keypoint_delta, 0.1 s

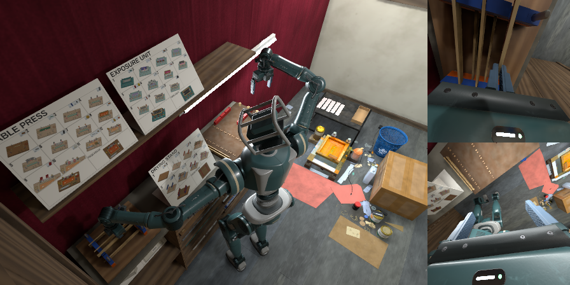R 261 932 1262, 0 100 0, 84 0 54, 110. L -489 1301 558, 0 100 0, 78 0 -63, 5. Base. Camera 1430, -1 74 67, 100 1 0

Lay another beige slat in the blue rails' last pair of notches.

L500506500496500503504500497 B500500500
